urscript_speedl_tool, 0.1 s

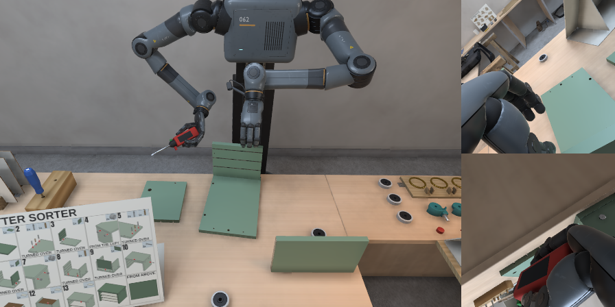R -201 734 1022, -77 11 -63, 55 61 -57, 36, tips 17 21 123, 26 72 125, 6 75 125, -15 69 121. L 61 602 837, 0 100 -2, 8 2 100, 40, tips 17 -18 123, 26 -75 125, 6 -75 124, -15 -76 121. Base. Camera 830, 0 62 78, 100 -1 0

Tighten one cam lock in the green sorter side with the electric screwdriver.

speedl(in_tool([-0.019, 0.160, -0.201, -0.60, -0.53, -0.04]), a=5) # right
rq_move(200) # right
set_thumb([0.000, 0.000, 0.000]) # right
set_index([0.000, 0.000, 0.000]) # right
set_middle([0.000, 0.000, 0.000]) # right
set_ring([0.000, 0.000, 0.000]) # right
speedl(in_tool([0.111, 0.053, 0.022, -0.07, 0.01, 0.07]), a=5) # left
rq_move(148) # left
set_thumb([0.000, 0.000, 0.000]) # left
set_index([0.000, 0.000, 0.000]) # left
set_middle([0.000, 0.000, 0.000]) # left
set_ring([0.000, 0.000, 0.000]) # left
set_base([0.000, 0.000, 0.00])
